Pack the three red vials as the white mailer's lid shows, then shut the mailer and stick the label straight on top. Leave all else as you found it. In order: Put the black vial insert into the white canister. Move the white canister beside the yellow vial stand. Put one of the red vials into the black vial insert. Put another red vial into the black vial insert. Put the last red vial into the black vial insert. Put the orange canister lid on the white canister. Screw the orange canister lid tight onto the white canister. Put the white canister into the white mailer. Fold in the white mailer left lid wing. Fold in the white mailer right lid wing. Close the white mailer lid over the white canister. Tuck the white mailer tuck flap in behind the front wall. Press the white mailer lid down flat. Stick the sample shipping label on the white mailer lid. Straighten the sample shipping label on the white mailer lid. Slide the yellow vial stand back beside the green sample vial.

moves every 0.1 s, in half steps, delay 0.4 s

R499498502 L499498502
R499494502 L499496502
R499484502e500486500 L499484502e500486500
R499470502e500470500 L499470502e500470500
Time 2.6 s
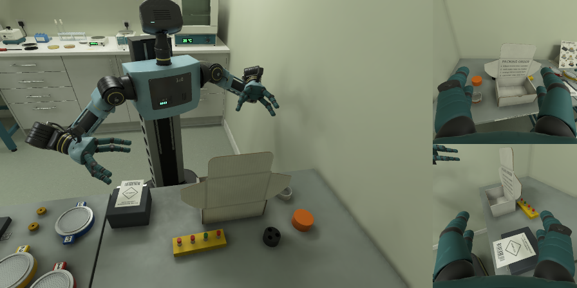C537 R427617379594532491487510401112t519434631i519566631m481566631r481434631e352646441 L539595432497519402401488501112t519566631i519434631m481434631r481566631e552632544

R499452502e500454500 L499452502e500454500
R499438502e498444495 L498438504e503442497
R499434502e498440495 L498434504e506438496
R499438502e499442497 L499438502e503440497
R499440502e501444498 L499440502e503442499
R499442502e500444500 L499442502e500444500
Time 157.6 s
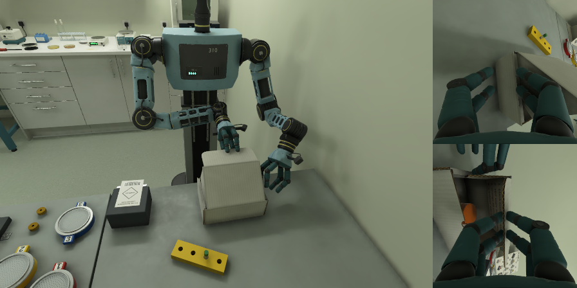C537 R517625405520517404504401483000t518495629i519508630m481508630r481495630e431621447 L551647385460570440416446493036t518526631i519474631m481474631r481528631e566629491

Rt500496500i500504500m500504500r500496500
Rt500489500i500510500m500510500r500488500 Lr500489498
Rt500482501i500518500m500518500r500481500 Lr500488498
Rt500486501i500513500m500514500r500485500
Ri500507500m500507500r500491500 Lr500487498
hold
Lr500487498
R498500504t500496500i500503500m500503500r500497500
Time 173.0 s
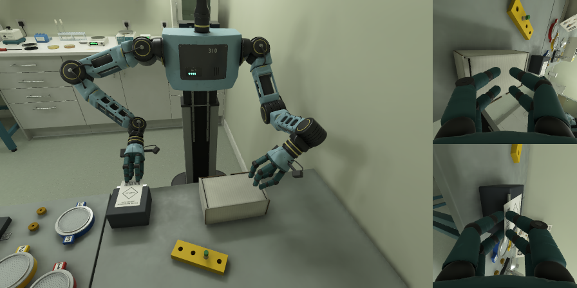C537 R429650390512542410506409458000t518493632i519508632m481508632r481493631e365583466 L537632377436574481429433479013t518515631i519486631m481485631r481515631e563614460

R500500504r500537468
R500496506
R500484506
R500470506502498500500
R498450508 L500498502
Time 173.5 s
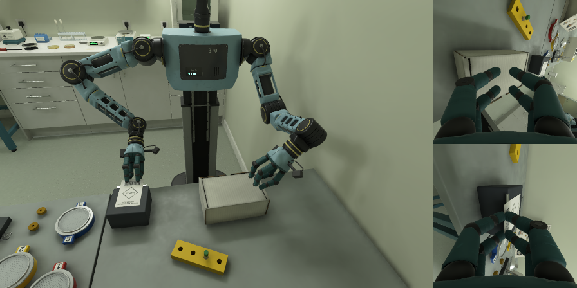C537 R429649390512542410506409459000t518495629i519506630m481505630r481495630e365583466 L537632376436574481429433479013t518515631i519486631m481485631r481515631e563614460

R498432510
R504422506
R514420500
R530430498
R552440498
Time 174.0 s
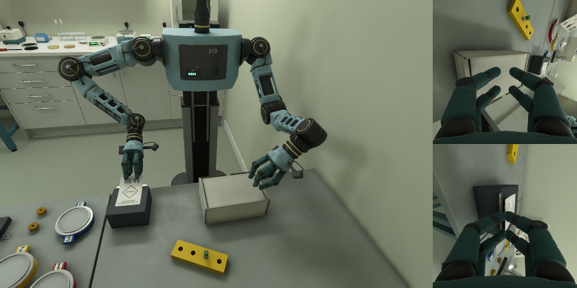C537 R429644390512543410506410458000t518496629i519506630m481505630r481496629e364580467 L537632376436574481429433478013t518515631i519486631m481485631r481515631e563614460

R574456500500498500500
R594470497
R608480497e550576428
R614484497500496498500
R616486497
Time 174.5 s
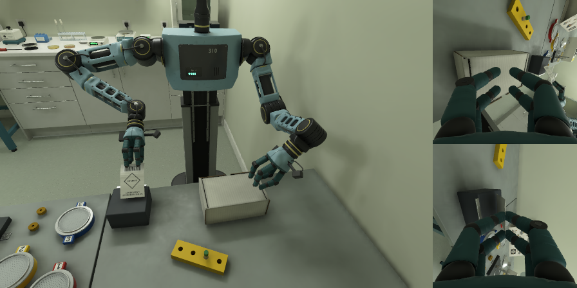C537 R434630390512543410506410458000t518496629i519506630m481505630r481496629e363575468 L537632376436574481429433479013t518515631i519486631m481485631r481515631e563614460

R618486499
R616486497498496500500
R616488499e598562433
R612492499e600552439
R610496499500496500500e602544445
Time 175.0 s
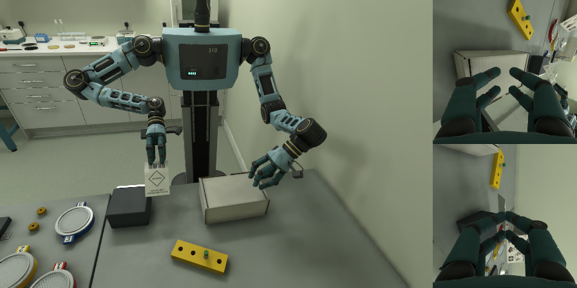C537 R456626389514543411506410457000t518496629i519506630m481505630r481496629e372589455 L537632376436574481429433478013t518515631i519486631m481485631r481515631e563614460

R606500497t500524484i500461466e602538455
R606502497e600532463
R604504499e600526469
R604504499500496500500
R602506499
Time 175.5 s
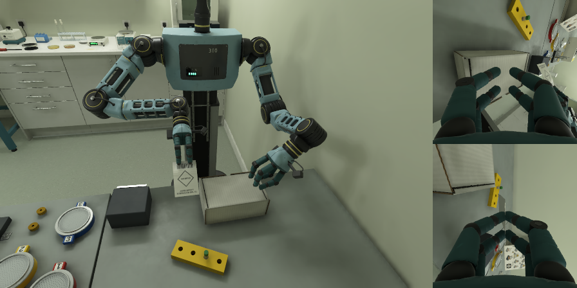C537 R479625388516543411507409458000t518496629i519506630m481505630r481496629e392602442 L537632376436574480429433478013t518515631i519486631m481485631r481515631e563614460

R602506497
R598506497
R590504500500496498500e586502492
R574502500
R554502500
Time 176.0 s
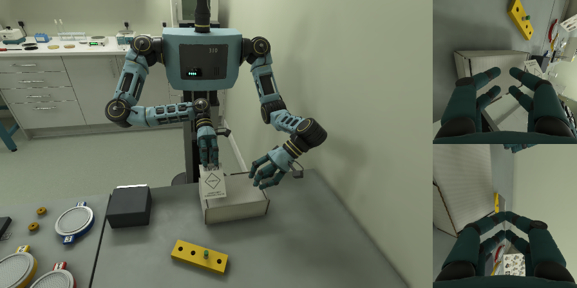C537 R500626387517543411508410458000t518496629i519506630m481505630r481496629e413608436 L537632376436574481429433478013t518515631i519486631m481485631r481515631e563614460

R532500500
hold
hold
hold
hold
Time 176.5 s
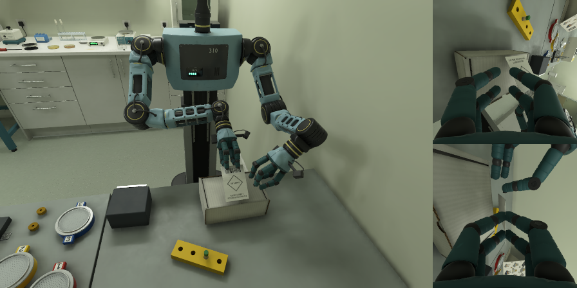C537 R517627387518543412509410458000t518496629i519506630m481505630r481496629e430609434 L537632376436574481429433479013t518515631i519486631m481485631r481515631e563614460

hold
hold
R496500502
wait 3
R498506500
R498514502500502502500
R496526510504502502500
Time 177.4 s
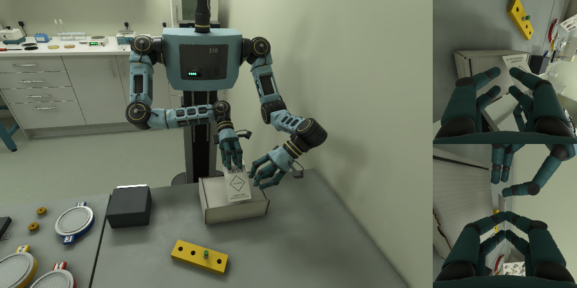C537 R518627387519543412508410458000t518496629i519506630m481505630r481496629e431609434 L537632376436574481429433479013t518515631i519486631m481485631r481515631e563614460

R494534520508502502500 L496498502
R494540528512500502500 L484498500
R492542528516500504500 L468496496
R494544524520500504500t500524485i500461465m500462467e500508508 L448496490500502500500
R494544520524500506500e502504504 L432498486
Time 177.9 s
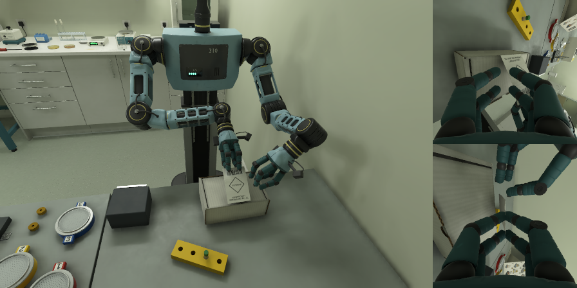C537 R518630387518544412509410457000t518496629i519506630m481505630r481496629e431610435 L537632376436574481429433479013t518515631i519486631m481485631r481515631e563614460

R496540514524500504500 L422506486
R496534510520500504500 L424514488
R498520506514500502500 L442522492
L464528496
L482534498
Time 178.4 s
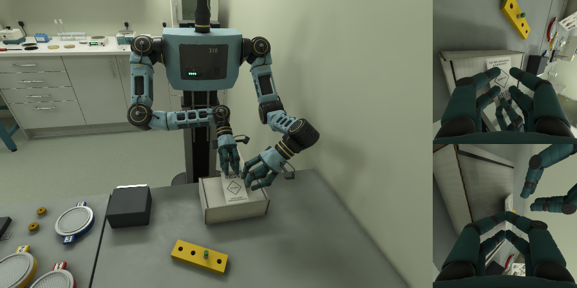C537 R517639392516555418511417446000t518496629i519505630m481505630r481496629e431612437 L529632374436574481429433479013t518515631i519486631m481485631r481515631e560614458

L492536500
L496538502
L498538502
L500534504
L500526504
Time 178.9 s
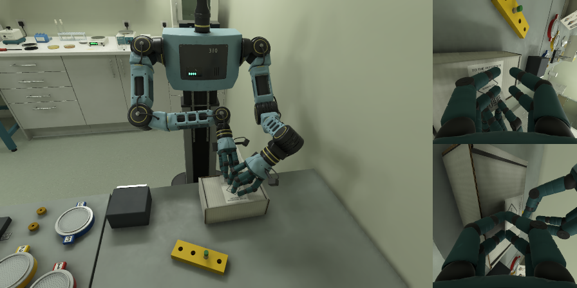C537 R516643393516561423512421440000t518496629i519505630m481505630r481496629e431613438 L519638373436574481429433479013t518515631i519486631m481485631r481515631e555614458

L500518504
Li500496502
Li500494503m500495502
Li500492503m500493503
Li500490504m500492504
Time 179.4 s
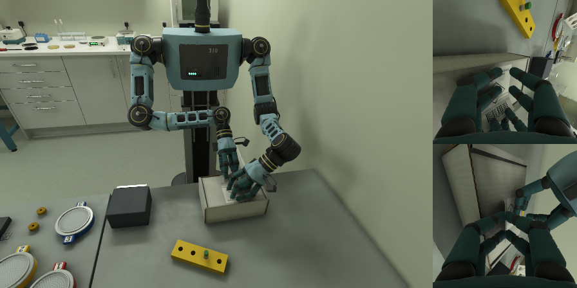C537 R516643393515562423512421440000t518496629i519505630m481505630r481496629e431613438 L519644373436574481429433479010t518515631i519489629m481488630r481515631e555616459

Li500489504m500491504
R498498502504500500500t500512494i500477485m500477486r500521487 Li500487504m500490504
R500498500510500502500t500501500i500501500m500501500r500501500 Li500486504m500489504
R500496500520500504500t500498500i500502500m500502500r500498500 Li500485504m500488504
R500496498530500506500t500496500i500504500m500504500r500496500 Li500484505m500487504
R500496496536500508500t500488501i500510500m500510500r500488501 Li500484505m500486504
R500494496540500508500t500473500i500523500m500522500r500473500 Li500483505m500486504
R500494496542500510500t500471500i500520501r500471500 Li500483505m500485504
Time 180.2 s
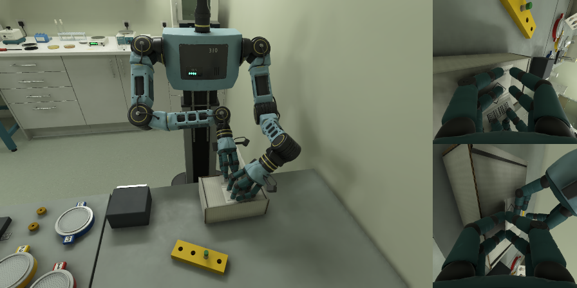C537 R516643393515563424512422438000t518495629i519507630m481507630r481496629e432613438 L520644373436574481429433479008t518515631i519490629m481490630r481515631e555616459

R500494498542500508500t500475498i500514500m500514500r500474498 Li500482504m500485504
R498496504540500508500t500480499r500480498 L498512500i500481505m500484504
R498498504534500508500t500484500r500483499 Li500480505m500483504
R498498504524498506500t500492501i500497499m500498500r500493500 Li500479505
R500500506514498504500t500510500i500484496m500485497r500514499 Lm500482504
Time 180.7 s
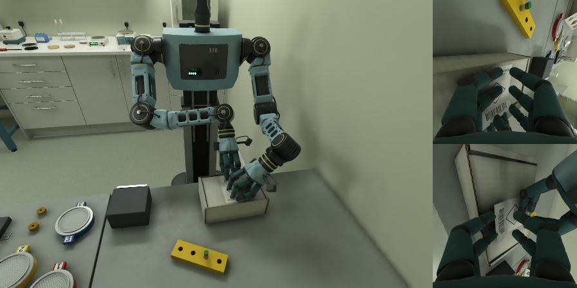C537 R516642391512580441515440422033t518475630i519525631m481524631r481476630e435610436 L519644373436574481429433479010t518515631i519489630m481488630r481515631e555616459

R498500502506500502500t500526496i500469489m500469489r500536491 Li500478504m500482504
Rt500536489i500459478m500458478r500550479 Li500478504m500482504
Rt500497502i500514503m500513503r500493503 Li500478504m500481504
Li500477504
Lm500481504
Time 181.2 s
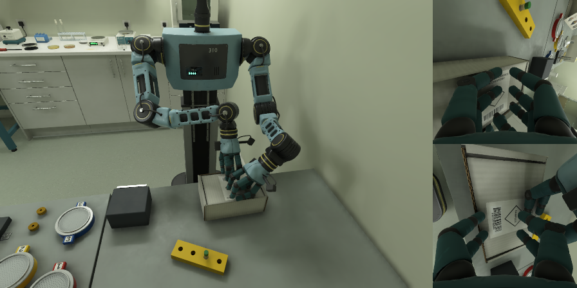C537 R516642393508591459518458411047t518463630i519526630m481527630r481464629e440608435 L519643373436574481429433479011t518515631i519488630m481487630r481515631e554615459

Li500477504
R502502498 Lm500480504
R504502496 Li500476504
hold
Rm500501500 Li500476504m500480504
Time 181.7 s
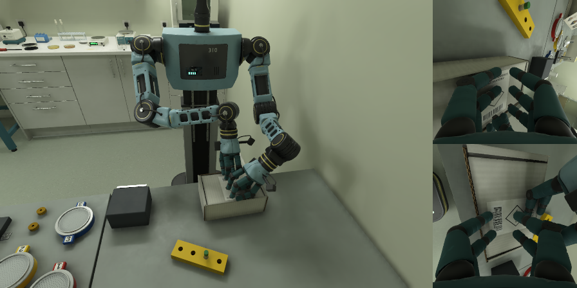C537 R516642393508591460518459411037t518472631i519525630m481525630r481474631e440608435 L519643373436574481429433480012t518515631i519487630m481486631r481515631e554615459

Li500475504
Lm500479504
hold
L502514502i500474504
R498500506 L502500502m500479504
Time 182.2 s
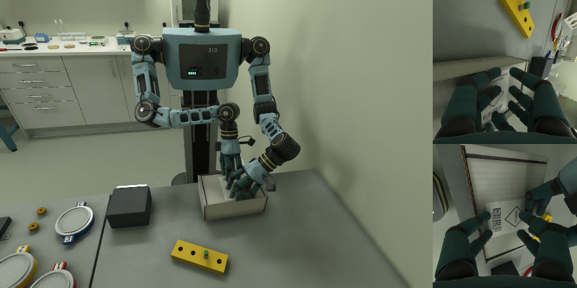C537 R516642392508591460518459411044t518470631i519530631m481530631r481469631e441607435 L519643373436574481429433480012t518515631i519486631m481486631r481515631e554615459

R494500514 L502480502m500479504
R490496530e482506500 L504468502
R484490546t500495500i500505500m500505500r500495500 L504464502
R482476556t500487500i500513500m500513500r500488500 L502472504i500486501m500491501
R480462556500498500500r500488500 Li500495500m500505499
R484454546 L498490504i500512499m500515497
R488458534 Li500519497m500516497
R494470518 Li500519497m500512497
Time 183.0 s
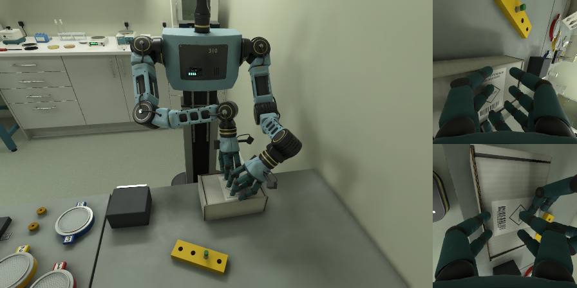C537 R515642395508591460518459411046t518469631i519531631m481531631r481469631e438609435 L519639372436574481429433479029t518515631i519469634m481470634r481515631e555615458

hold
R500494504
hold
hold
hold
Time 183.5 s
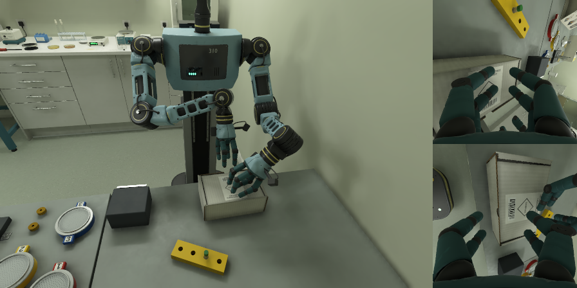C537 R513634404509591460519459411069t518457631i519543631m481543631r481458631e436609435 L519637373436574481429433479020t518515631i519478633m481482632r481515631e555615458

hold
hold
R496498504 L498498502
L496498502
hold
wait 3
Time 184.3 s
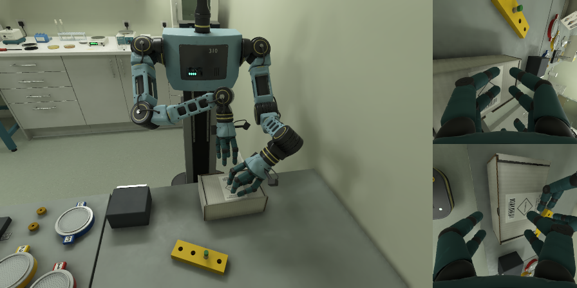C537 R513633405508591460519459411070t518457631i519543631m481543631r481457631e437609435 L519637373436574481429433479015t518515631i519484631m481484631r481515631e555615458

R488502492502504494500t500497500i500503500m500503500r500497500
R472504480504506484500
R442508458510512470500t500498500i500502500
R418512440514518458500m500501500
R398516423520522448500
R388518417522524442500e370518547 L496500506
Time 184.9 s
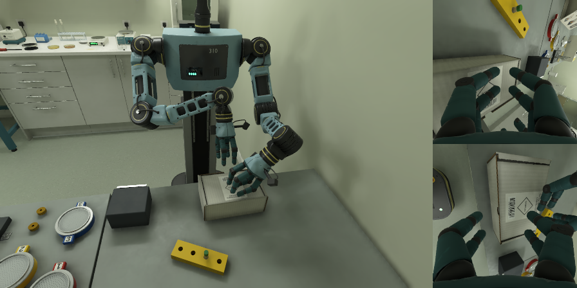C537 R512633404509591460518459410072t518456631i519544631m481544631r481456631e436609435 L519637373436574481429433479015t518515631i519484631m481484631r481515631e555615458

R384518413526524442500e380510551 L488500528
R383516411528524442500 L480502552
R386516413530522444500 L478510564
R394514419530520448500 L482520560
R414512434524516458500 L490536540
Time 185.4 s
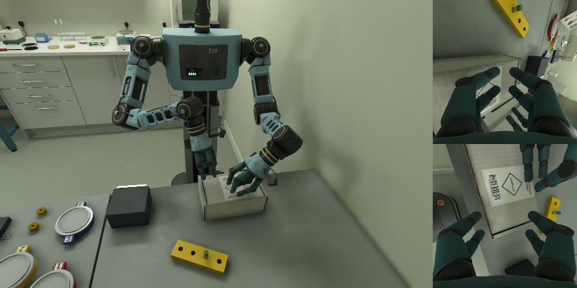C537 R495637391534589469494469405074t518455631i519545631m481545631r481455631e416614441 L519637373436574481429433479015t518515631i519484631m481484631r481515631e555615458

R440508452518512470500 L496544522
R466506474 L500536508
R486502490504504494500 L502518504
L500492502
L500472504m500498501
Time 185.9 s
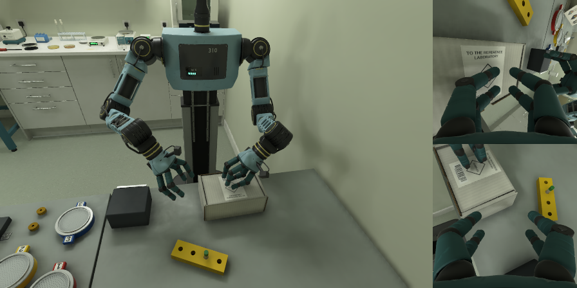C537 R474639374561577480474495404074t518455631i519545631m481545631r481455631e401614448 L515641383436574481429433479015t518515631i519484631m481484631r481515631e554622467

R500498502500500500500 L506468518500498500500i500495501
R500498502 L516474534i500498501
L522488548
L524500550i500501500e520516536
L516520536
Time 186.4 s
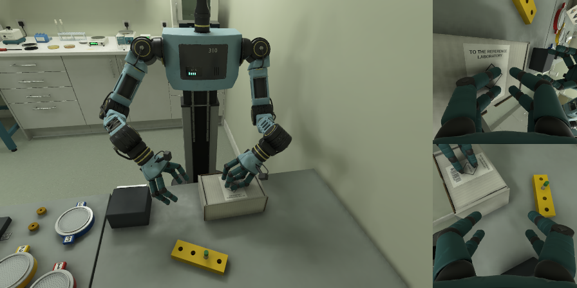C537 R471640372564574481471500404074t518455631i519545631m481545631r481455631e400614449 L515642384436574481429433479013t518515631i519486631m481485631r481515631e554622468

L510536520
L502536508
L500518502
L500490502
L492472500i500496501
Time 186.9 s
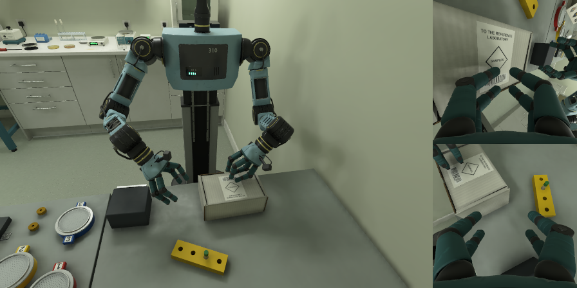C537 R471640372564574481471500404074t518455631i519545631m481545631r481455631e400614449 L519641391436574480429433478014t518515631i519485631m481485631r481515631e556625474

L458468492i500496501
L424480486
L426506486i500499500
L452530494
L484532500
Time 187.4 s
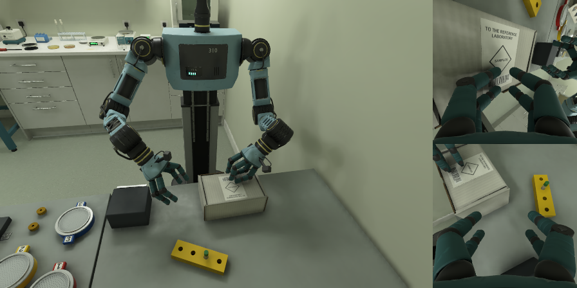C537 R471640372564574481471500404074t518455631i519545631m481545631r481455631e400614449 L519642392436574481429433478013t518515631i519486631m481485631r481515631e557626475

L498518502
L502490502i500499501
L502472498i500497502
L506466476i500496502
L512474450i500499500
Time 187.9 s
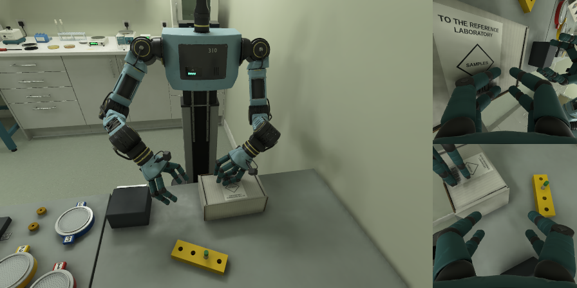C537 R471640372564574481471500404074t518455631i519545631m481545631r481455631e400614449 L508644389436574481429433479012t518515631i519487630m481486630r481515631e552626473

L516486430
L518498424
L514518446
L508532470
L504530492
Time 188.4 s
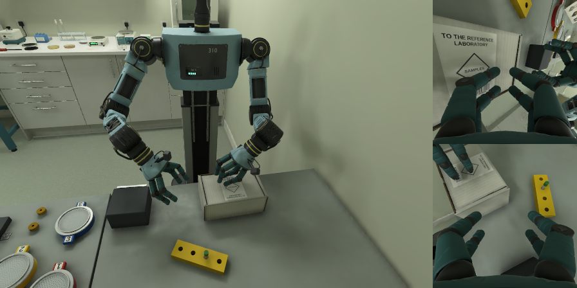C537 R471640372564574481471500404074t518455631i519545631m481545631r481455631e400614449 L509640385436574481429433479014t518515631i519485631m481485631r481515631e551624469

L502516500498500500500
L500492504i500498501
L506476504
L542472510i500496502m500497501
L576480518i500498501m500499501
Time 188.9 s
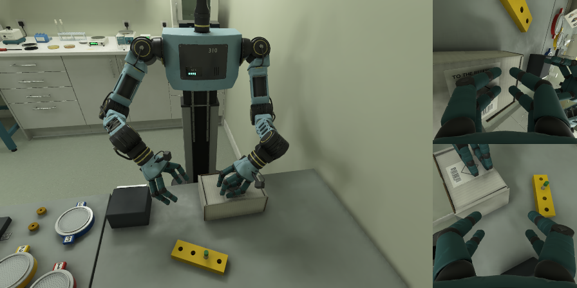C537 R471640372564574481471500404074t518455631i519545631m481545631r481455631e400614449 L511643376436574481429433479011t518515631i519487630m481486630r481515631e551618461

L574508520
L548528514i500500499
L518530506
L504518502
Li500498501m500499500
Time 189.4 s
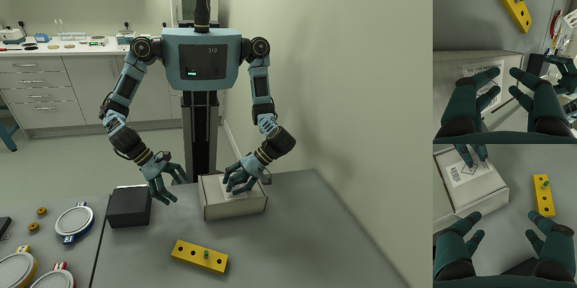C537 R471640372564574481471500404074t518455631i519545631m481545631r481455631e400614449 L518640377436574480429433479014t518515631i519485631m481485631r481515631e554618462

Lm500497501
Li500495503m500496501
Li500494503m500495501
Li500493503m500494502
Li500492503m500493502
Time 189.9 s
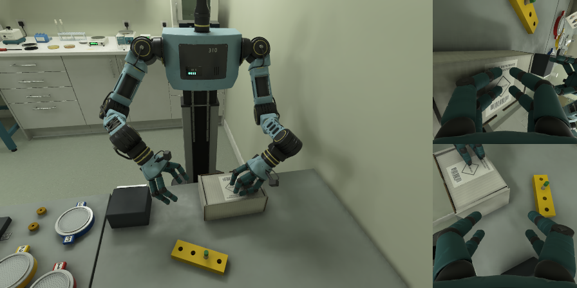C537 R471640372564574481471500404074t518455631i519545631m481545631r481455631e400614449 L522644378436574481429433479010t518515631i519489629m481489630r481515631e556619464

L496496500i500491503m500493502
L496484500i500490503m500492502
L496472500502500500500i500490503m500492502
L502466500
L512454506t500512500i500486500m500489500r500512500
L526440514t500518500i500485499m500485499r500518500
L540426526i500489499m500488499
L554418534r500510500e540490500
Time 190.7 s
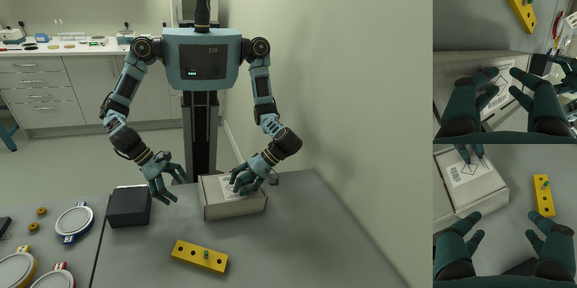C537 R471640372564574481471500404074t518455631i519545631m481545631r481455631e400614449 L522641378436574481429433478017t518515631i519481632m481482632r481515631e556619463

L564416542e560486506
L568418546500502500500e578478510
L560428542i500500499e580474512
L548444534e572472512
L530464524e552478508
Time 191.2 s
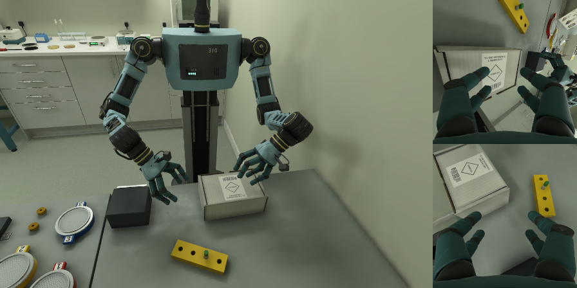C537 R471640372564574481471500404074t518455631i519545631m481545631r481455631e400614449 L528628381436574481429433478049t518532631i519467632m481468631r481532631e559617463

Le530486504
hold
hold
L500498502
hold
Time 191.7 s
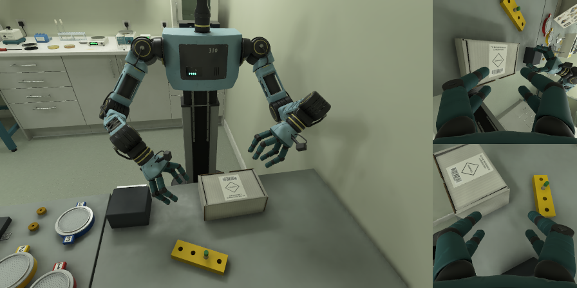C537 R471640372564574481471500404074t518455631i519545631m481545631r481455631e400614449 L539616388436575481429433479049t518533631i519467631m481467631r481533631e574613465

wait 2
B503500500
B512500500
B524500500
B536500500
B545500500
B550500500
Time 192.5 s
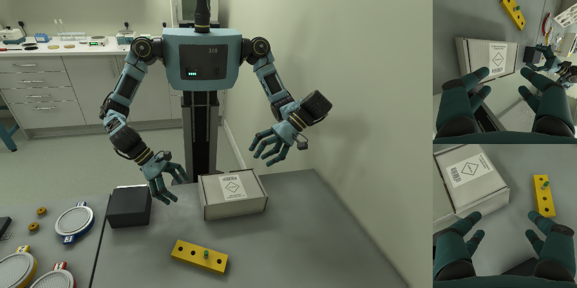C537 R471640372564574481471500404074t518455631i519545631m481545631r481455631e400614448 L539616388436574481429433479050t518533631i519467631m481467631r481533631e576613465

B550500500
B545500500
B537500500
B525500500
B512500500
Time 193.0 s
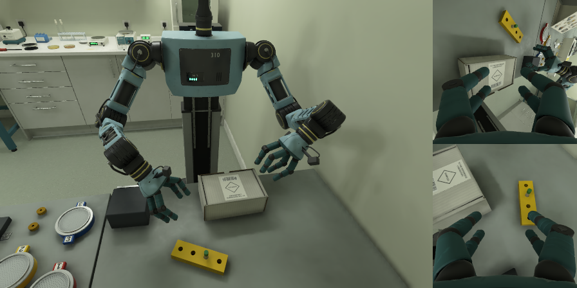C537 R474640353564574481471500404074t518455631i519545631m481545631r481455631e403614430 L542616370436574481429433478050t518533631i519467631m481467631r481533631e578612447

hold
hold
hold
hold
hold
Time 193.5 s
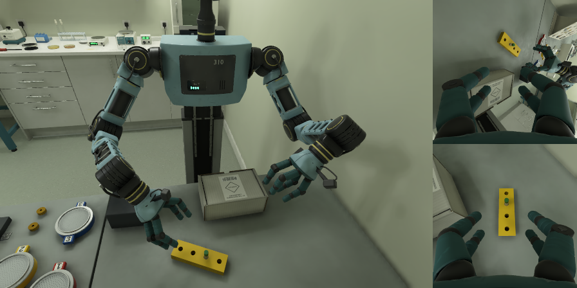C537 R476640337564574481471500404074t518455631i519545631m481545631r481455631e404614414 L544616353436574482429433478050t518533631i519467631m481467631r481533631e581613431

hold
hold
hold
hold
hold
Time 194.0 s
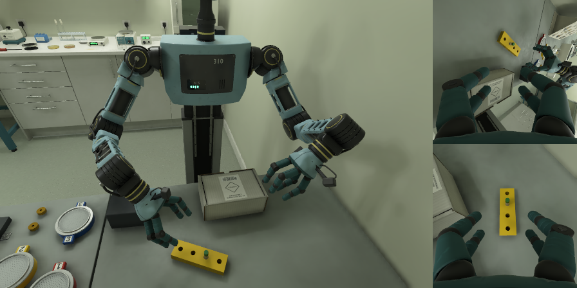C537 R476640337564574481471500404074t518455631i519545631m481545631r481455631e405614414 L544616354436574481429433479050t518533631i519467631m481467631r481533631e581613431

R504512498t500503500i500497500m500497500r500503500
R510526494t500504500i500495500m500495500r500504500
R518550490t500509500i500486500m500487500r500513500
R524570484t500504500i500495500m500495500r500504500
R524578484t500499500i500502500m500502500r500499500
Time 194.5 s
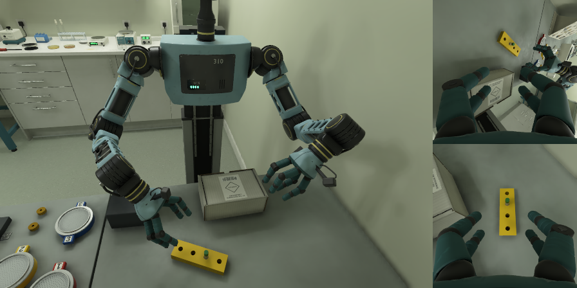C537 R476640338564574481471500404074t518455631i519545631m481545631r481455631e405614414 L544616354436574481429433479050t518533631i519467631m481467631r481533631e581613431

R520576486m500505500
R514566492
R510556498
R504542500
R502530502
